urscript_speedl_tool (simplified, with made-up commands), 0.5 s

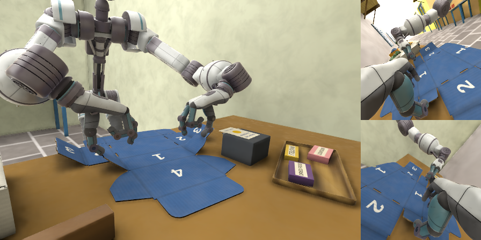R -168 210 532, 17 98 9, 83 -19 53, 40, tips 21 16 145, 22 99 146, 8 54 93. L 57 212 678, -17 98 -12, 82 20 53, 41, tips 22 -15 145, 22 -99 146, 8 -55 93. Base. Camera 276, 1 24 97, 100 -4 0

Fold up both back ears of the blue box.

right: speedl(in_tool([0.000, 0.075, -0.026, 0.00, 0.00, 0.00]), a=5)
right: rq_move(179)
right: set_thumb([0.000, 0.000, 0.000])
right: set_index([0.000, 0.000, 0.000])
right: set_middle([0.000, 0.000, 0.000])
left: speedl(in_tool([0.000, -0.077, -0.027, 0.00, 0.00, 0.00]), a=5)
left: rq_move(179)
left: set_thumb([-0.001, -0.002, 0.000])
left: set_index([0.000, 0.000, 0.000])
left: set_middle([0.000, 0.000, 0.000])
set_base([0.000, 0.000, 0.000])
